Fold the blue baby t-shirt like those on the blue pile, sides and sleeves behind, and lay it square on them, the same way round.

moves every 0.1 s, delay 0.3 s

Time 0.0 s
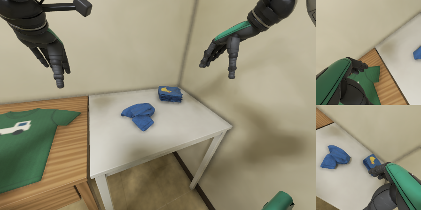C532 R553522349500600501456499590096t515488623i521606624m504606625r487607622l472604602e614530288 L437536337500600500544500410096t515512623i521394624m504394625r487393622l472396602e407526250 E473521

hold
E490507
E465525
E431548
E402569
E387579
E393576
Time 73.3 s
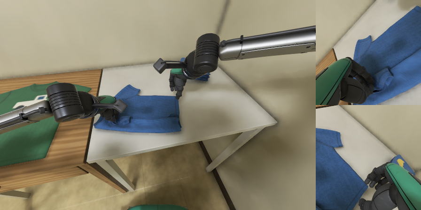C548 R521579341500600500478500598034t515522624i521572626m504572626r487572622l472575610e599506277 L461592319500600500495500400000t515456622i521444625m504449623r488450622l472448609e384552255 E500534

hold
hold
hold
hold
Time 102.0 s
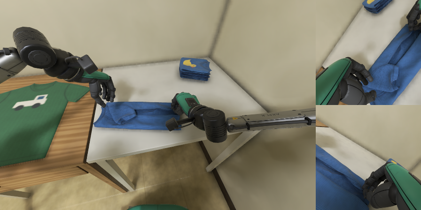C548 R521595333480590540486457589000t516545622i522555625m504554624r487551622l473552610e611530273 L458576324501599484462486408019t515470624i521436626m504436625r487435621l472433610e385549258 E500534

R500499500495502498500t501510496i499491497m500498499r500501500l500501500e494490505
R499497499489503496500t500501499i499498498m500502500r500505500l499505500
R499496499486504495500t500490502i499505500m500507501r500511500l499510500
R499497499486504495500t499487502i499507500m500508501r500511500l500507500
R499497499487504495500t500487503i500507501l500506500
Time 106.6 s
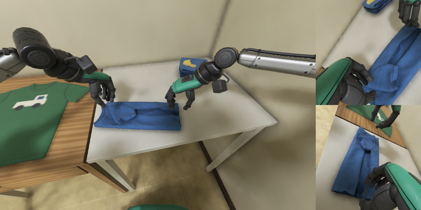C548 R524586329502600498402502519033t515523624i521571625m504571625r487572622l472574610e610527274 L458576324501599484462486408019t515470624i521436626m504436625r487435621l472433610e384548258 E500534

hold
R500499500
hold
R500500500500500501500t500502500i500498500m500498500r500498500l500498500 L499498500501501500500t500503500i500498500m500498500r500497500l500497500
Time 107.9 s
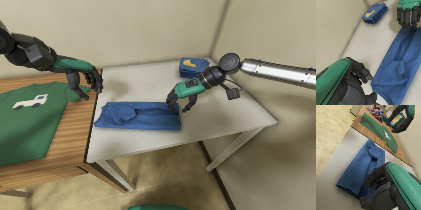C548 R524591327487599500401487502029t515525624i520569625m504569625r487570622l472572610e613535271 L447563325500600498444498418029t515475624i521431626m504431626r487430621l472429610e378541246 E500534

R500506500 L474488502499512500500
R500506501 L476488502500513500500
R500505500 L477489502500512500500
R500503499 L485493501500507500500
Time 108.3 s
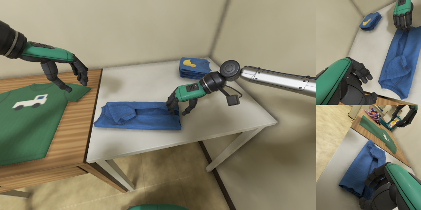C548 R524594326484599500401484502030t515524624i521569626m504569625r487570622l472572610e613537271 L436557326500600500430500428029t515475624i521431626m504431626r487430621l472429610e377539243 E500534

hold
hold
hold
R500500500
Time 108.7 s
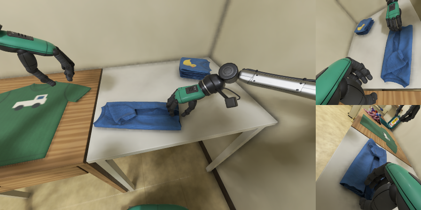C548 R524596326484599500401484502030t515524624i521569626m504569625r487570622l472572610e613537271 L429554326501600500421501438029t515475624i521431626m504431626r487430621l472429610e377539243 E500534

R500501500
R499502500
R499503500
R499503500
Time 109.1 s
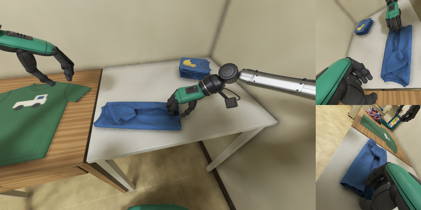C548 R524596326484599500401484502030t515524624i521569626m504569625r487570622l472572610e613537271 L429554326501600500421501438029t515475624i521431626m504431626r487430621l472429610e377539243 E500534

R500503500
R499502500i500498499r500496500l500496500
R498503499t500506499i500495499m500498500r500493500l500493500
Rt501512498i500492498m500497499
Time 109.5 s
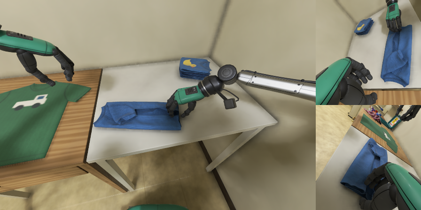C548 R524597326484599500401484502030t515524624i521569626m504569625r487570622l472572610e613538271 L429554326501600500421501438029t515475624i521431626m504431626r487430621l472429610e377539243 E500534

R498502499t502519495i500490497m500495498
R497501500t501514496i500493498r500498500l501498500
R497500500t501513496i500493498m500495499r500498500l500497500
R498501500i500495499m500496500r500497500
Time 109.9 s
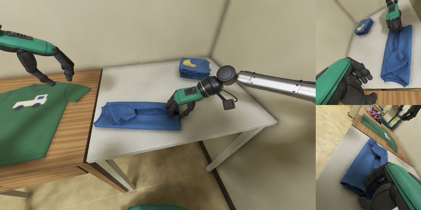C548 R523598326484599500401484502018t516532623i521563624m504567625r487564622l472566610e612538271 L429554326501600500421501438029t515475624i521431626m504431626r487430621l472429610e377539243 E500534

R498502500i500495499m500496500l500497500
R498502500t500507498i500494499m500497500r500497500l500497500
R498502500i500493499m500497500r500497500
R498502500t501508497i499492498m500497499r500497500l500497500
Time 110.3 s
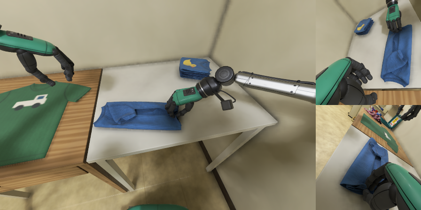C548 R522598326484599500401484502001t517543620i521558623m504561623r487561622l472563610e612539272 L429554326501600500421501438029t515475624i521431626m504431626r487430621l472429610e377539243 E500534

R498502499t501509497i499491498m500497500r500497500l500497500
R497503499t501510496r500497500
R497502500i500491497m500498500l500498500
Rt502512496i500490497m500497500r500498500l500498500
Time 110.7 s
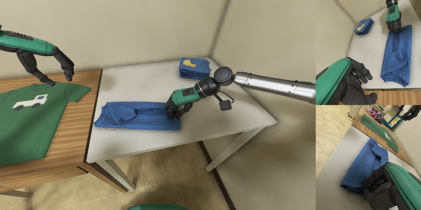C548 R521598326484599500401484502000t516543620i521557624m504558623r488557622l472559610e611539272 L429554326501600500421501438029t515475624i521431626m504431626r487430621l472429610e377539244 E500534

hold
Rr500498500l501498499
R499503499t501514495i499488496m500497499r500497500l501498500
Rl500498500
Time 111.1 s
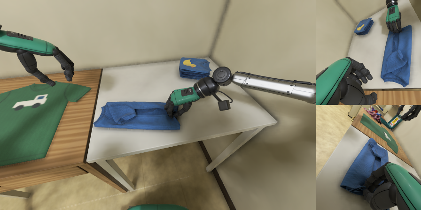C548 R520598326484599500401484502000t516543621i521556625m504555624r488554622l472556609e611539273 L429554326501600500421501438029t515475624i521431626m504431626r487430621l472429610e377539243 E500534

Rt501514494l500498500
Rt501515494i499487495m500497499r500498500
hold
Rl500499500
R500499500500500500500
R501497500500500501500t501515493l500499500
R502495500
R503493499499500502500i498486495
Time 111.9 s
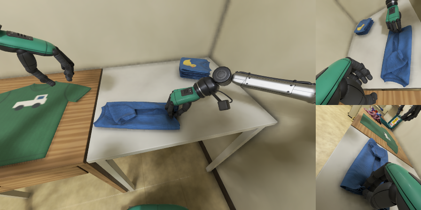C548 R520598326484599500401484502000t516544622i522556625m504553623r487551622l472553609e611539273 L429554326501600500421501438029t515475624i521431626m504431626r487430621l472429610e377539244 E500534

R503490499500500502500
R504490500500500502500r500499500
R503491500500500502500m501498499
R502495500t502516493
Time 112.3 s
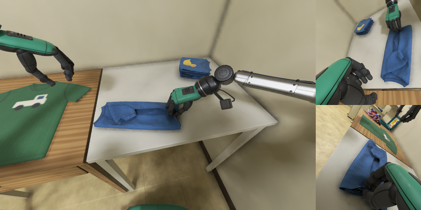C548 R521595326482598500402482502000t515544622i520556626m504552623r487550622l472552609e612538271 L429554326501600500421501438029t515475624i521431626m504431626r487430621l472429610e377539243 E500534

hold
Rm500497499
hold
R501499500l500499500
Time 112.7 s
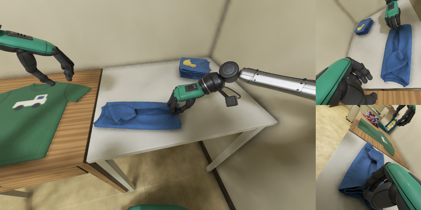C548 R522593326480598500402480502000t515544622i520556626m504552624r487550622l472552609e613538270 L429554326501600500421501438029t515475624i521431626m504431626r487430621l472429610e377539243 E500534

R506499500i500486495
R511499500
R513500500
R513500500i499486494r500499500
R514499501500500501500
R514499501
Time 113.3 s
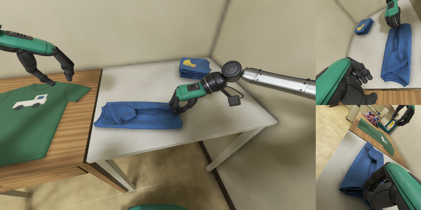C548 R526592326480598500402480502000t515544622i521555626m504552624r487550622l472551609e615538268 L429554326501600500421501438029t515475624i521431626m504431626r487430621l472429610e377539243 E500534

R513499500t502516493
R513499500
R513499501
R513500501e504497495
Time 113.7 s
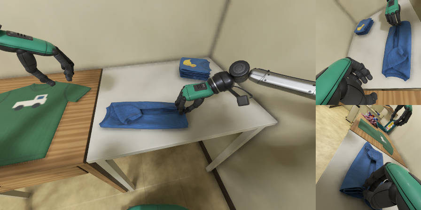C548 R531592326479598500402479502000t515544622i522555626m504552624r487549622l472551609e617539265 L429554326501600500421501438029t515475624i521431626m504431626r487430621l472429610e377539243 E500534

R513500500e504496495
R512499500
hold
hold
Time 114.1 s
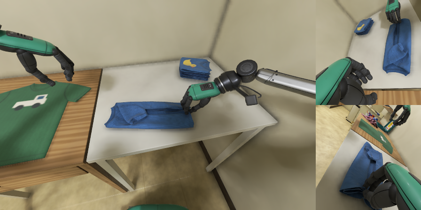C548 R536592327479598500402479502000t515544622i522556626m504552624r487549622l472551609e619538263 L429554326501600500421501438029t515475624i521431626m504431626r487430621l472429610e377539243 E500534

R500500500
hold
hold
R495489500500500498500
R489479499500500495500
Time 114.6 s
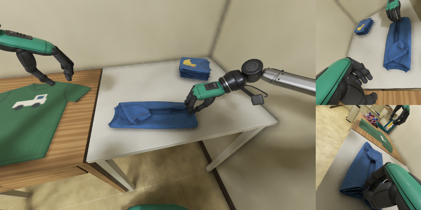C548 R538592327479598500402479502000t515544622i522556626m504552624r487549622l472551609e619538262 L429554326501600500421501438029t515475624i521431626m504431626r487430621l472429610e377539243 E500534

R486475500501499494500
R487479500500499495500
R487481500500500495500
R486482500500500495500 L500499500
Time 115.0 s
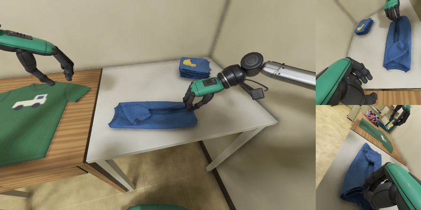C548 R535585327484599500401484502000t515544622i522556626m504552624r487549622l472551609e618535265 L429554326501600500421501438029t515475624i521431626m504431626r487430621l472429610e377539243 E500534

R483483499500500495500
R482484500500500496500e489486512
R481486500500500496500e488488513
R480486500500500495500e486488514
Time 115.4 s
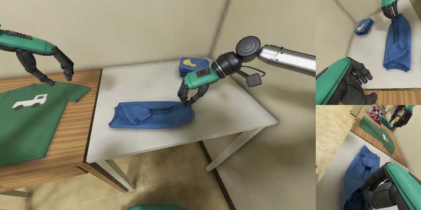C548 R528577327492600500400492502000t515544622i522556626m504552624r487549622l472551609e614531269 L429553326501600500421501438029t515475624i521431626m504431626r487430621l472429610e377539243 E500534

R479489499500500495500
R477488500500500495500
R476491499500500495500
R476491500500500495500
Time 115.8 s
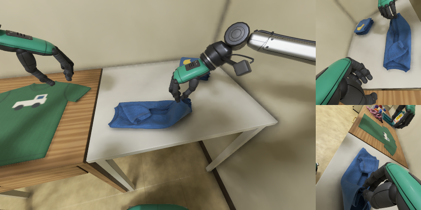C548 R521573327498600500400498502000t515544622i522556626m504552624r487549622l472551609e609526275 L429554326501600500421501438029t515475624i521431626m504431626r487430621l472429610e377539243 E500534

R476493500500500496500
R475494500500500496500e477487514
R474496500501500495500e477488513
R474497500501500495500e475490513
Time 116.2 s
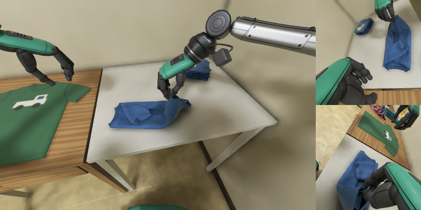C548 R512569327505600499400505502000t515544622i522556626m504552624r487549622l472551609e601523281 L429554326501600500421500438029t515475624i521431626m504431626r487430621l472429610e377539243 E500534

R474500500500500495500e475493512
R474500500500500496500e474492511
R474502499500500496500
R474503500501500496500
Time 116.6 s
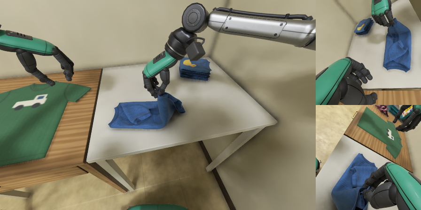C548 R501568327512599500401512502000t515544622i522556626m504552624r487549622l472551609e590519287 L429554327501600500421501438029t515475624i521431626m504431626r487430621l472429610e377539243 E500534

R475505500501500495500
R475506500500500495500
R476507499500500495500
R476509499500500496500
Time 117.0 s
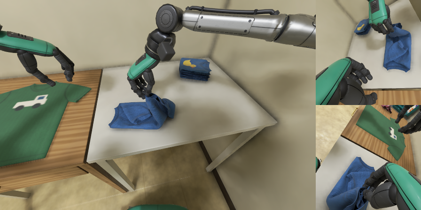C548 R491570328518598500402518502000t515544622i522556626m504552624r487549622l472551609e579517291 L429554327500600500421500438029t515475624i521431626m504431626r487430621l472429610e377539243 E500534

R477510500500500496500e472498504
R479512500500500495500
R480512500501500495500
R481514499501500496500
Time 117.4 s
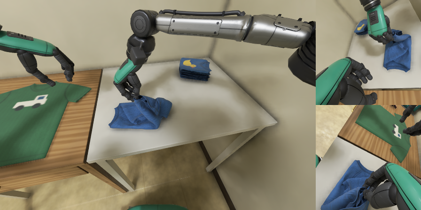C548 R481573328525597499403525502000t515544622i522556626m504552624r487549622l472551609e567517294 L429554327500600500421500438029t515475624i521431626m504431626r487430621l472429610e377539243 E500534

R482514499500500496500
R483515500500500495500
R484517500500500495500
R486518500500500496500
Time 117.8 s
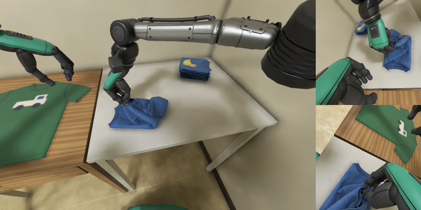C548 R473579327532595499405532502000t515544622i522556626m504552624r487549622l472551609e556518294 L429554326501600500421501438029t515475624i521431626m504431626r487430621l472429610e377539243 E500534

R488518499501500496500e481516500
R490517499501500496500e483518500
R494511499500500497500e490513499
hold
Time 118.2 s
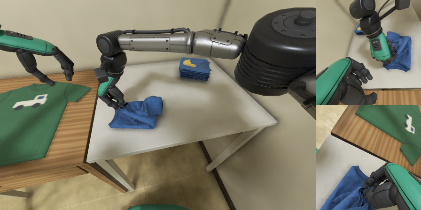C548 R467587327539592499408539502000t515544622i522556626m504552624r487549622l472551609e546523294 L429554326501600500421501438029t515475624i521431626m504431626r487430621l472429610e377539243 E500534

hold
hold
hold
R504489500500500502500e509500502
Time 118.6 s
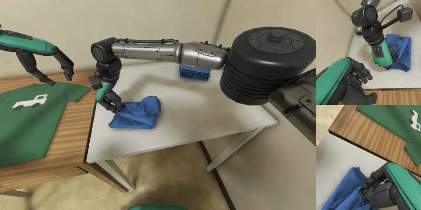C548 R466589327541591499409541502000t515544622i522556626m504552624r487549622l472551609e543526294 L429554326501600500421501438029t515475624i521431626m504431626r487430621l472429610e377539243 E500534

R508478501500500504500e517499503
R511475501500500505500e521497503
R513477500500500505500
R514480499500500504500
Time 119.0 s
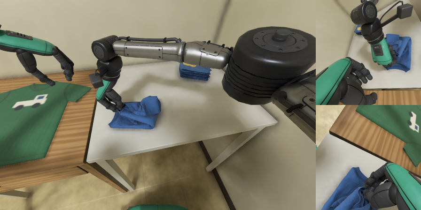C548 R468585328538592499408538502000t515544622i522556626m504552624r487549622l472551609e547526295 L429554326501600500421501438029t515475624i521431626m504431626r487430621l472429610e377539243 E500534

R515481500500500504500
R517482499500500504500
R519483500500500505500
R520484500500500505500
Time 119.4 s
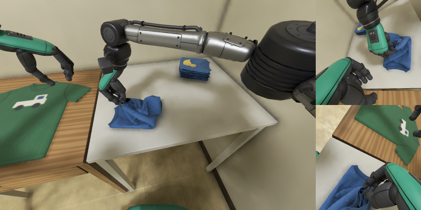C548 R474575328531595500405531502000t515544622i522556626m504552624r487549622l472551609e556524295 L429554326501600500421501438029t515475624i521431626m504431626r487430621l472429610e377539243 E500534

R520485500500500504500
R521487500500500504500
R522488499499500504500e526497495
R523490499499500504500
